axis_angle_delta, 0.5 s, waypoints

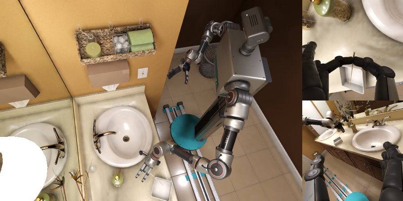R 336 -61 1119, 38 88 -28, 83 -46 -32, 126, tips 0 -75 145, 23 74 147, 0 74 147, -23 74 147. L 491 586 947, 31 40 -87, -28 -83 -48, 0, tips 0 10 129, 23 -83 143, 0 -5 131, -23 -82 143. Base. Camera 555 798 2271, -3 -49 -87, -99 -11 10

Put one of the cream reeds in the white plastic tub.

right position: 0.0 0.0 0.0; rotation: -0.51 0.05 0.86 0.2; middle: 0.0 0.0 0.0; ring: 0.0 0.0 0.0
left position: -1.2 0.3 -1.4; thumb: 0.0 -0.3 -0.2; index: 0.0 0.0 0.0; middle: 0.0 0.5 -0.4; ring: 0.0 0.0 0.0
base: 0.0 0.1 0.0
